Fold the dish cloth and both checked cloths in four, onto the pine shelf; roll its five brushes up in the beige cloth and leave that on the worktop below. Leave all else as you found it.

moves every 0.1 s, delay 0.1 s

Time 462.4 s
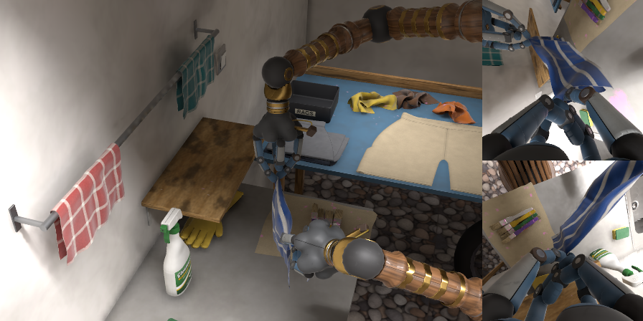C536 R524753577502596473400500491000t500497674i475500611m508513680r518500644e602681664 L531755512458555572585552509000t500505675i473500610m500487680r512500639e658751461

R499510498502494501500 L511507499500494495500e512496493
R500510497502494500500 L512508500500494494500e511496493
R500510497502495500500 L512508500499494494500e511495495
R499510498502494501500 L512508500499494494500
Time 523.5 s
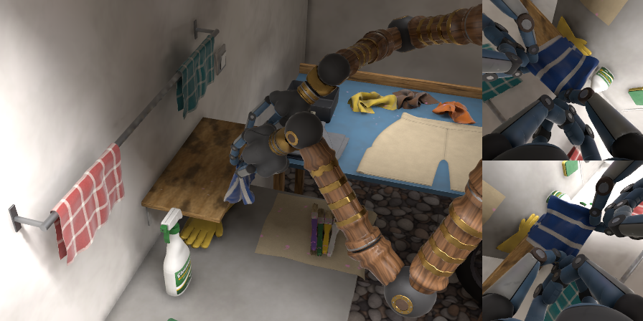C536 R508728581429569486430433524000t500497673i475500611m503517679r518500644e624692671 L500728557452570554571567476000t500502673i473500610m495485682r512500639e591750469

hold
R497499500 L497499500
R494499502501500501500 L494500502501500501500
R492500503501500502500 L492500503501500502500
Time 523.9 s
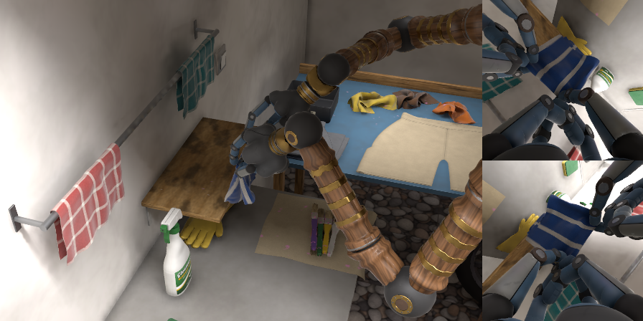C536 R508728581429569486430433524000t500497673i475500611m503517679r518500644e623692671 L499728557452570554571567476000t500502673i473500610m495485682r512500639e590749469

R492500503501500502500e498498500 L492500503501500503500e494498497
R491500504501500502500e497497500 L491499503501500503500
R490500505501500503500e498500499 L490499503501500503500
R489500505501500503500e498501499 L489499504501500503500
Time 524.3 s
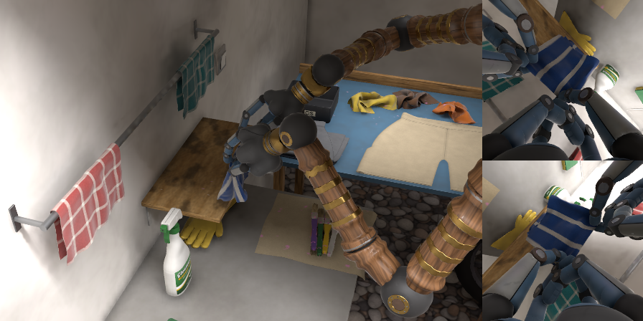C536 R503729584427567487432431523000t500497673i475500611m503517679r518500644e623692671 L495728559450567554568569477000t500502673i473500610m495485682r512500639e588749468

R488501505501500503500e497501498 L489500505501500503500
R486501505501500503500 L488500505502500503500
R486501506501500504500 L486501505502500503500
R486501506501500504500 L485501505501500504500
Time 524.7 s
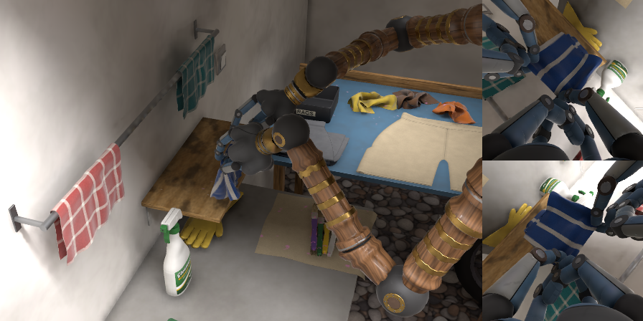C536 R497729587424564488435427522000t500497673i475500611m503517679r518500644e622692670 L489728562447564556565572478000t500502673i473500610m495485682r512500639e586748468

R485501506501500504500 L485500506501500504500
R484501506502500504500e494500497 L485500506502500504500
R484502507502500504500 L484501506502500504500
R483502507501500504500 L484501506502500504500
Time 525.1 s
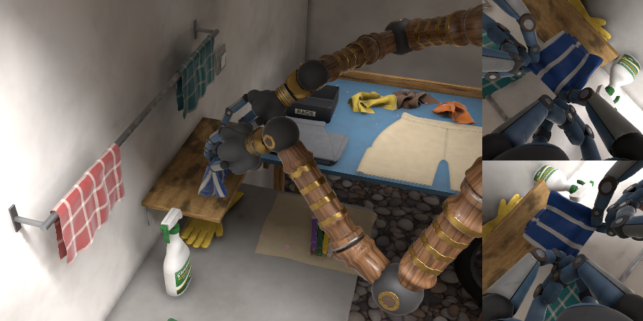C536 R489730590421560489439423520000t500497673i475500611m503517679r518500644e621693669 L481728565444561557561576479000t500502673i473500610m495485682r512500639e583747468

R483502507501500504500 L483501506502500504500
R483501506502500504500 L482500505502500505500
R482501506502500504500e492501495 L482500505502500505500
R481502506501500504500e491500495 L482501505501500504500
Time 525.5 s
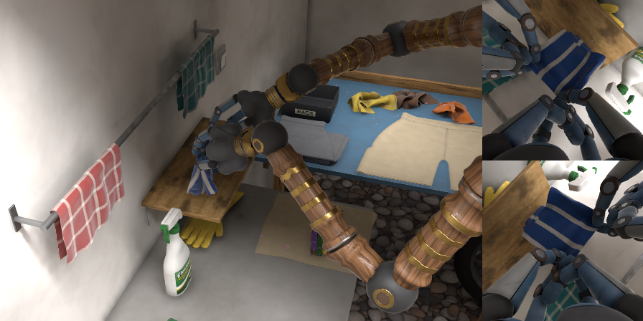C536 R481731594418556490443420519000t500497673i475500611m503517679r518500644e619695667 L473729569441556558557580481000t500502673i473500610m495485682r512500639e580746469

R481502506e490500495 L481502505501500503500
R480501506501501502500e489500494 L480501506501499502500m500503499
R479501507501501503500e488499494 L480501506501499502500
R480501507 L480501506501500503500
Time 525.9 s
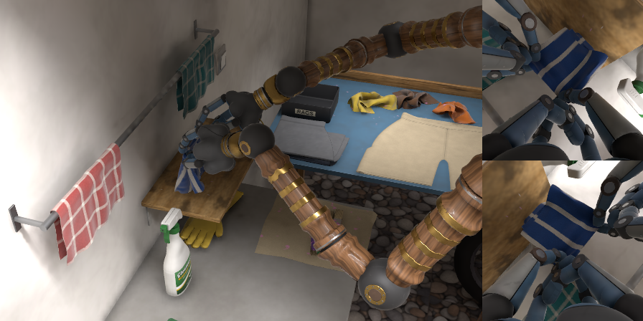C536 R472732597416553491446417518000t500497673i475500611m503517679r518500644e615695665 L464730572438553559553583482000t500502673i473500610m495485682r512500639e575743469

R481502506501500502500 L480501506
R482501506501500503500 L481501506501500502500
R483502506 L483502505501500502500
R485502505500500502500 L485502504501500502500
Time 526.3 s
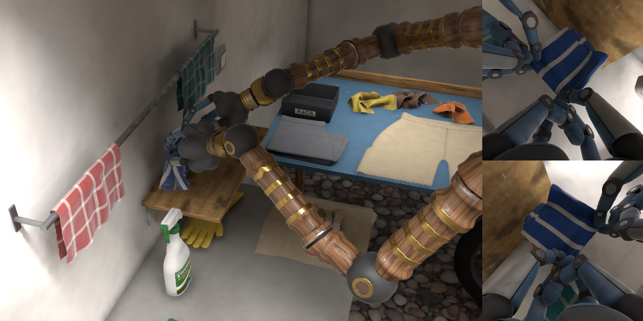C536 R463733600414551492449416517000t500497673i475500611m503517679r518500644e611694663 L455731576437550559551584482000t500502673i473500610m495485683r512500639e569740471

R487502504501500502500 L487502503501500502500
R490503503501500502500e491498494 L490503503501500502500
R492503502 L492502502
R494504502 L494504501500500501500
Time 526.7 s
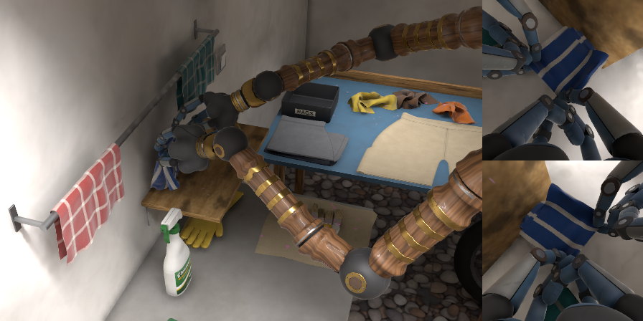C536 R455735603413548492451414516000t500497673i475500611m503517679r518500644e608694661 L448733578436548560549586484000t500502673i473500610m495485683r512500639e566738472

R495506501500500501500 L495505500
R496508501 L497508500
R498509499 L498509500501500501500
R499509499 L498510499
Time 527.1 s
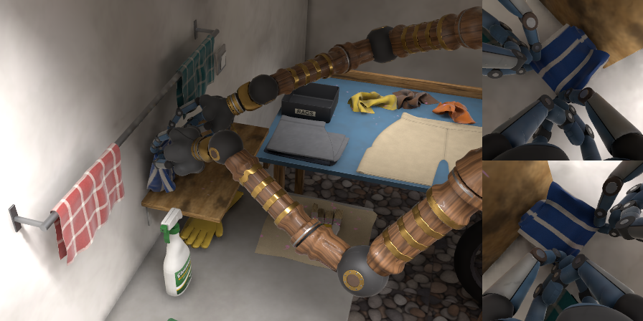C536 R452738604412547492452414516000t500497673i475500611m503517679r518500644e606695659 L445735579435547560548586483000t500502673i473500610m495485683r512500639e565737472

R500508499 L499508499
R500504499 L500504499
hold
hold
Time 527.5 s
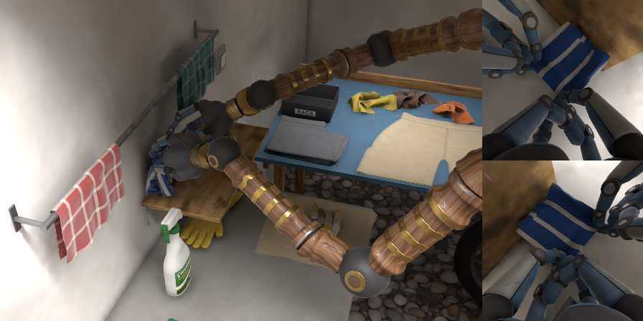C536 R452742604412547492452414516000t500497673i475500611m503517679r518500644e606698658 L444739580435546560547587484000t500502673i473500610m495485683r512500639e566738472

R502499499
hold
hold
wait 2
R503500499 L504500498
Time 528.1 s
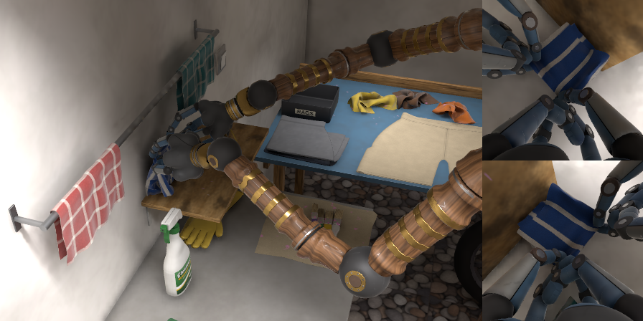C536 R452742604412547492452414516000t500497673i475500611m503517679r518500644e606698658 L444739580435546560547587484000t500502673i473500610m495485683r512500639e566738472

R506501498 L506501497
R508502497 L508502497
R508502497 L509502497500500499500
R508503497 L509503497
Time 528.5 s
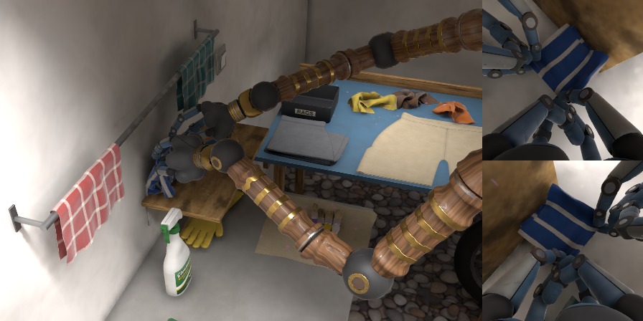C536 R453743604412547492452414516000t500497673i475500611m503517679r518500644e608699658 L446740579435546560547587484000t500502673i473500610m495485683r512500639e568739472

R509504497500500499500 L509504496
R510505497e501500501 L509505496
R510504496 L510505496
R510504495 L511505496499500499500
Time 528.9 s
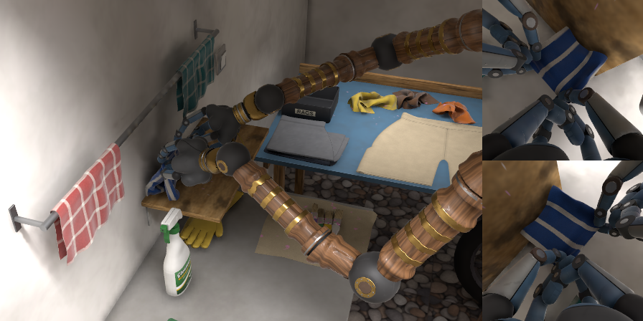C536 R457745603412548492452414516000t500497673i475500611m503517679r518500644e610701658 L450742578436547560548586484000t500502673i473500610m495485683r512500639e571741471

R511506495500500499500 L511506496
R511507496500500498500 L511507496500500499500
R511507496499500498500 L512508496500500498500
R510507496499500498500 L512508496499500498500
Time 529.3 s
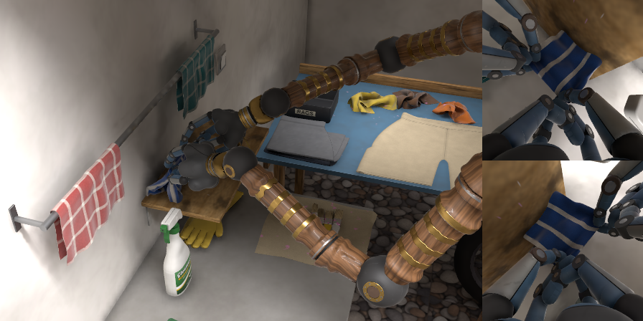C536 R461748601413549492450415516000t500497673i475500611m503517679r518500644e613703658 L454745576436548560549585483000t500502673i473500610m495485683r512500639e576743470

R510508496499500498500 L512509495499500498500
R511509495499500498500 L511509495500500498500
R512509495500500498500e501500501 L511509495499500498500
R512509496500500498500 L512510495499500497500
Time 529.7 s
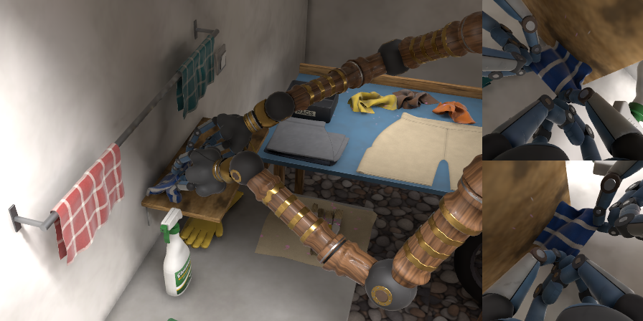C536 R466752600415552491448417518000t500497673i475500611m503517679r518500644e616705658 L459750575438551559552583482000t500502673i473500610m495485683r512500639e580746470

R511509496499500497500 L512510496
R511510495499500497500 L511509496499500498500
R511510496500500498500 L512510495499500497500
R511509496499500497500 L511510495499500497500
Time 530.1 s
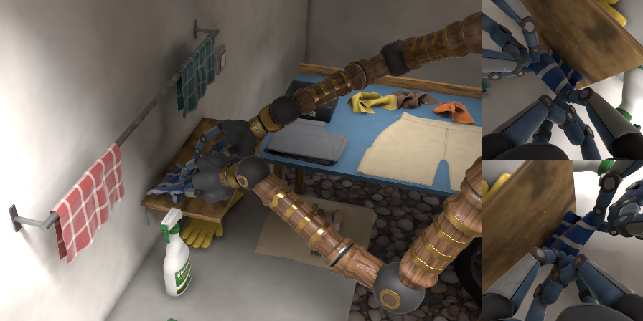C536 R470756598417554491445419519000t500497673i475500611m503517679r518500644e618706659 L464754573440554559555582481000t500502673i473500610m495485683r512500639e585748470

R511508495499500497500 L511510496499500497500
R510508496499500497500 L511510496499500497500
R510509496499500496500 L511510495499500497500
R510509495 L511509496499500497500
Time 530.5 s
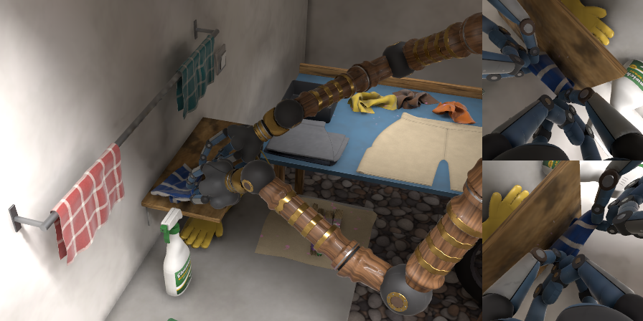C536 R475761597419558490442421520000t500497673i475500611m503517679r518500644e620708659 L468759572442558558558579480000t500502673i473500610m495485683r512500639e589749469

R510508495499500497500 L511508496499500497500
R510507496499500497500e498496502 L510508496499500497500
R509506497499500497500 L509508496499500497500
R509507496499500497500 L509507496499500497500
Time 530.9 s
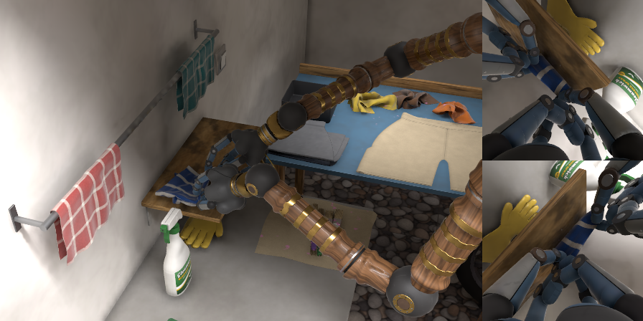C536 R479765595422561489438425521000t500497673i475500611m503517679r518500644e621708659 L473764570445561557562575479000t500502673i473500610m495485683r512500639e592750469

R509506496 L509506496499500498500
R509505497500500498500 L509506496499500498500
R508504497500500497500 L509505496499500498500
R507504496 L508504496500500498500
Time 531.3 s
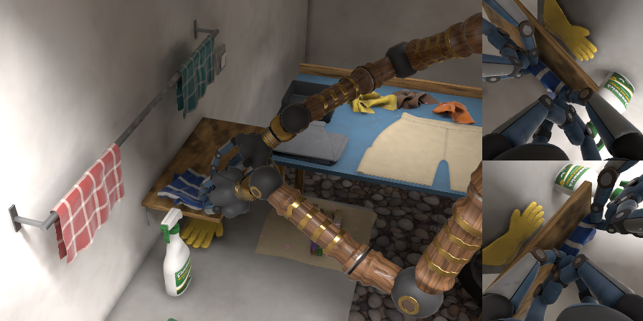C536 R483768594424564489435427522000t500497673i475500611m503517679r518500644e622708660 L477768569447564556565573478000t500502673i473500610m495485683r512500639e595751469

R507504496499500498500 L507504496500500498500
R506503497 L506504497
R505502497500499499500 L505503498499500499500
R504501498500499499500 L503501498
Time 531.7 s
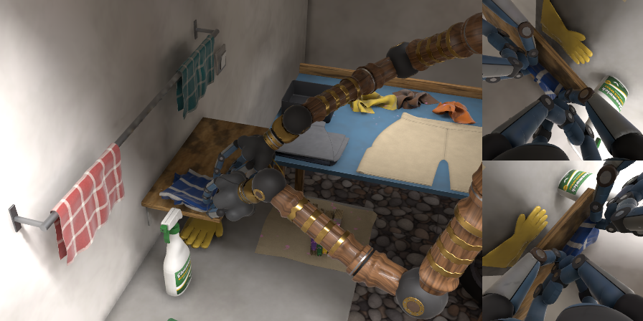C536 R485770593426566488434429523000t500497673i475500611m503517679r518500644e623709660 L479769568449565556566571477000t500502673i473500610m495485683r512500639e597752469

hold
hold
hold
R500496499 L500497499
R498493499500500501500 L499494499501500501500
